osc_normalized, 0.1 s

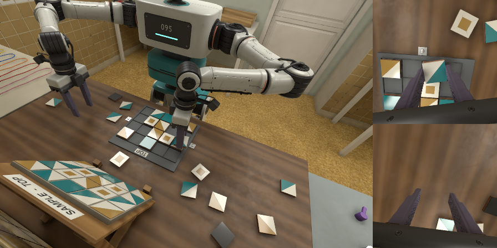R 459 -214 57, 1 1 -100, -100 -10 -1, 62. L 413 214 62, -1 0 -100, 98 22 -1, 47. Base. Camera 792 361 555, -66 -24 -71, -42 90 9

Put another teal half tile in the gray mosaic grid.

[-0.001, -0.150, -0.004, 0.004, -0.001, 0.024, 0.03, 0.037, -0.141, -0.007, -0.008, 0.009, -0.051, 0.42, 0.000, 0.000, 0.000]
